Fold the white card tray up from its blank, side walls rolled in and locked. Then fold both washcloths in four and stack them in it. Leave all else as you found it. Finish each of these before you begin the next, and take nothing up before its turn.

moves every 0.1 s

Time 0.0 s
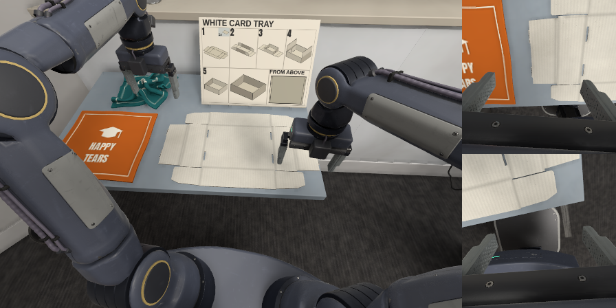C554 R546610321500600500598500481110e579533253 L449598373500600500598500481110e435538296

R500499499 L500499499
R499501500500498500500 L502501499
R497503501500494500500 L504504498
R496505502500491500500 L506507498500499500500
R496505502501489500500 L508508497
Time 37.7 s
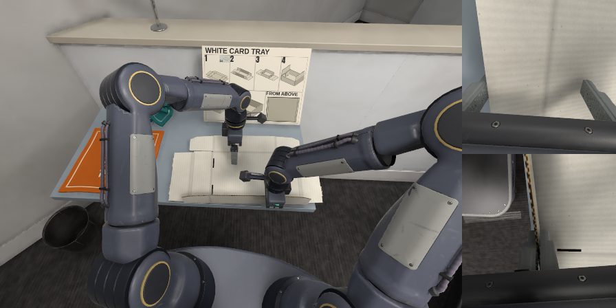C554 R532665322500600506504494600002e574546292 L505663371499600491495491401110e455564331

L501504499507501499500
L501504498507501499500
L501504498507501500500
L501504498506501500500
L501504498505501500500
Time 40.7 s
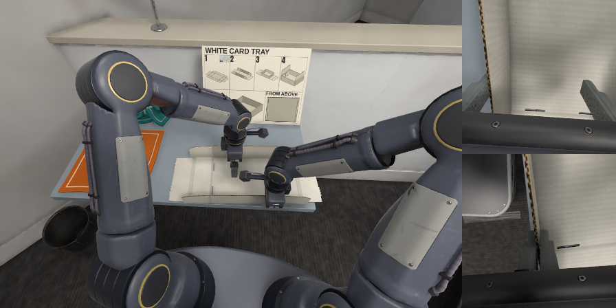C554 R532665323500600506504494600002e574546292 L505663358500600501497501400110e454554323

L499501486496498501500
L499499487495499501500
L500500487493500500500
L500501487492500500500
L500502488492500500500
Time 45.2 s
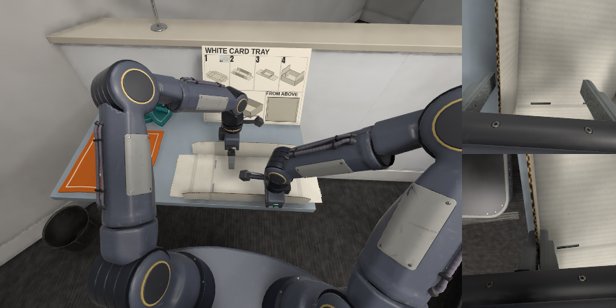C554 R532665323501600508506492600002e573546291 L501663366499599486496486401109e453562330

L482505513505502500483
R500500499499500501500 L476505509504502500500
L469506507504501499492
L464506506504500499500
L459506507504500500493
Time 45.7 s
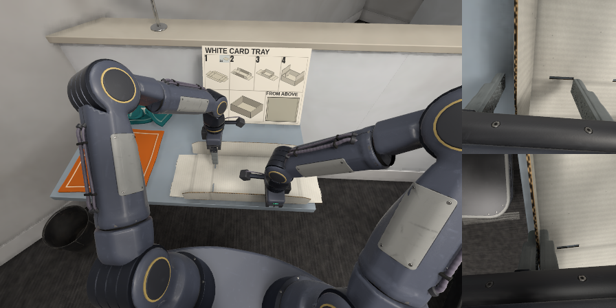C554 R532665323500600507506493600002e574546291 L485667371500600494494494400079e445561328

L460505506504500500500
L463505505503500500492
L470504504503500500500
L480503501503500500500
L488501495
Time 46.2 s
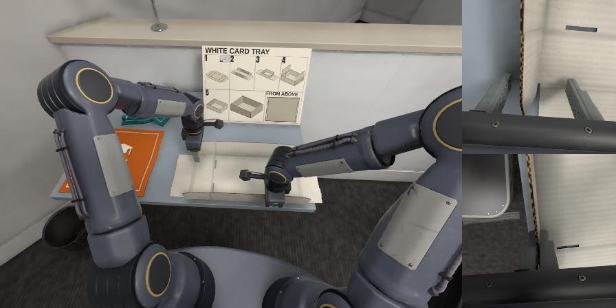C554 R532665323500600507506493600002e574546291 L469669374500600499494499400070e436560325

L493500488
L496500482
L496499478
L498499479
L500500482
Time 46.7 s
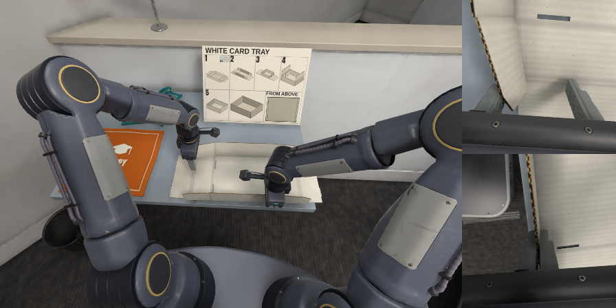C554 R532665323500600507505493600002e574546292 L467669364500600500494500400070e433556320

L503500482
L505500482500500500500
L508500482
L510500482
L513499483e504497499
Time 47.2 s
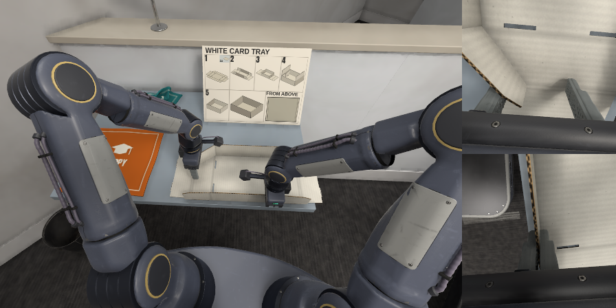C554 R532665323500600507506493600002e574546292 L471670355500600500494500400070e435552317

L515499485e506498500
L517500486e509498501
L518500488e511499502
L519500489e511499503
L520500490e512500503
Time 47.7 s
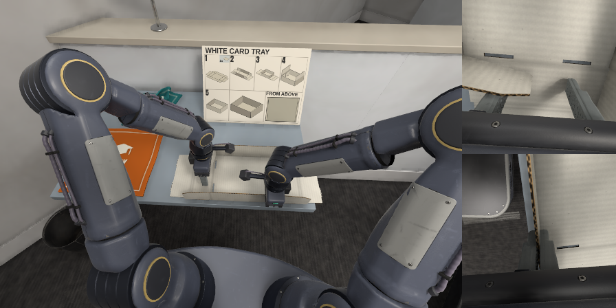C554 R532665323500600507506493600002e574546292 L480670349500600500494500400070e439551318

L521499492e513501504
L521499495e513502505
L520499500e512503506
L519499504e511505507
L518499507
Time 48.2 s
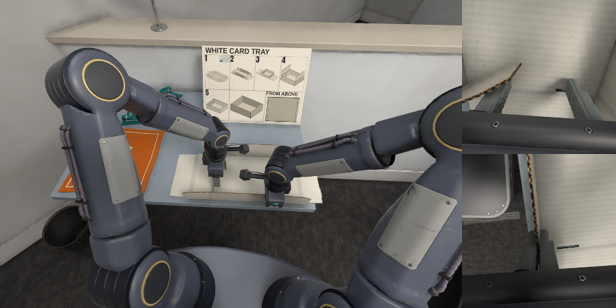C554 R532665323500600507506493600002e574546292 L491669348500600500494500400070e446552320

L516500509
L514500511
L512500511
L509499512
L507499511
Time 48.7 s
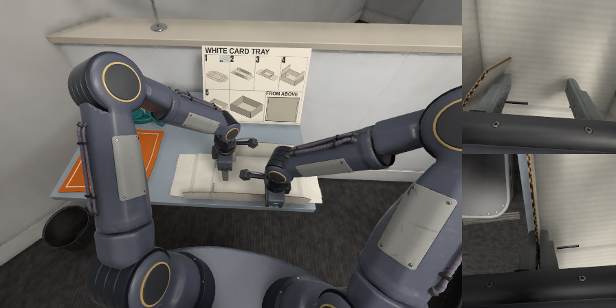C554 R532665323500600507506493600002e574546292 L497669355500600500494500400070e450555324

L504499509
R499500499500500500500 L502500506
L501500503
L500499501
hold
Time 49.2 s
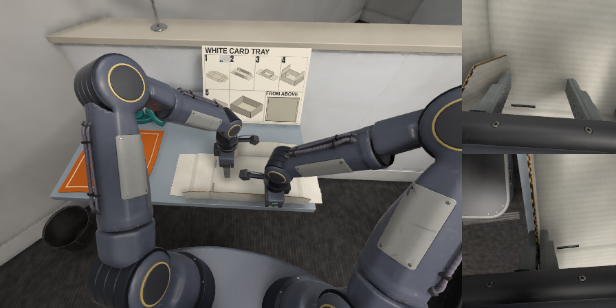C554 R532665323500600507506493600002e573546292 L498670357500600499494500400070e451557325

hold
hold
L498499494
L495499489
L491499484
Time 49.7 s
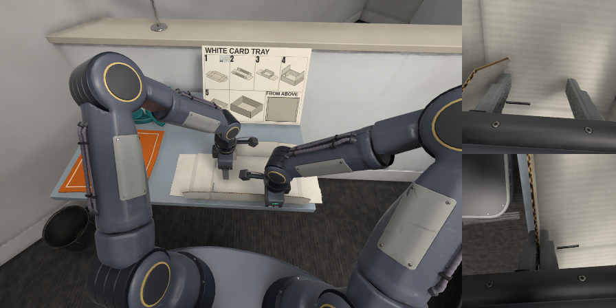C554 R532665323500600507506493600002e573546292 L497669354500600500494500400070e451556324

L487500482
L481500482
L477500484
L476499491
R500500499 L474499496500500500490
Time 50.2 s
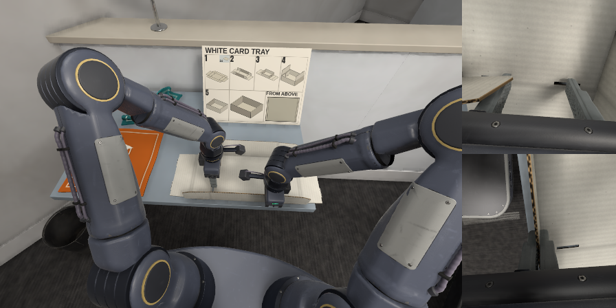C554 R532665323500600507506493600002e573546292 L486669347500600500494500400070e444551319

L468499500
L461498500500500501475
L460498495
L467499491500500500500
L479499492
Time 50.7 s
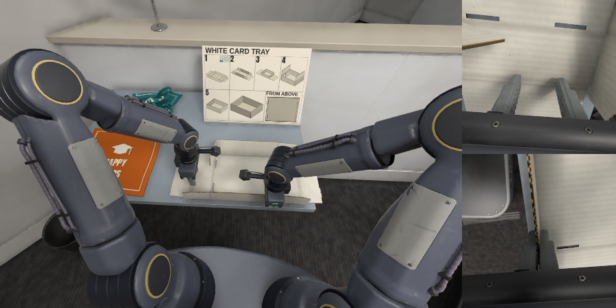C554 R532665323500600507506493600002e574546292 L467669346500600500494500400045e433549313

hold
hold
hold
hold
hold
L491499494500500500487
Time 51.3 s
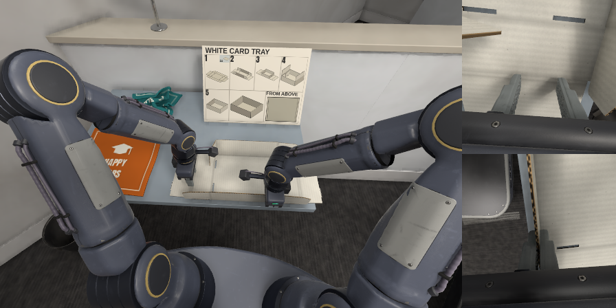C554 R532665323500600507506493600002e574546292 L466669345500600500494500400045e432548312

L482499489500500500473
L480500486
L484500484500500500462
L487499482
L491499480500500500478
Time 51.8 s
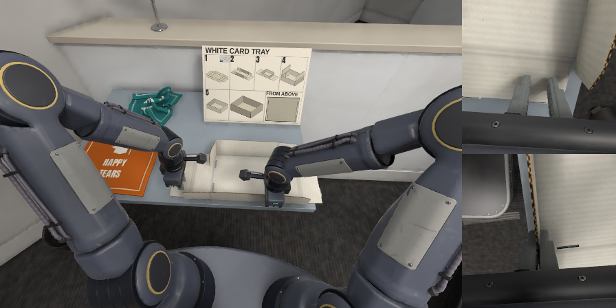C554 R532665323500600507506493600002e574546292 L458669338500600500494500400014e428545305

L494500476
L497500473500500500495
L500499473
L503500475
L508500482
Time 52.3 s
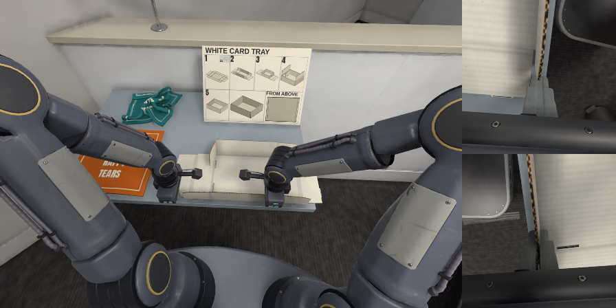C554 R532665323500600507506493600002e574546292 L456669325500600500494500400000e428542300

L513500488
L519500490
L523500492
L522500500
L516500508
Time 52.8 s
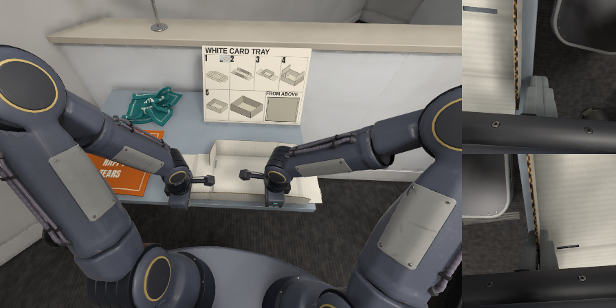C554 R532665323500600507506493600002e574546292 L466669321500600500494500400000e434542303

L508500511
L502499512
L500499514
L501500516
L504500517
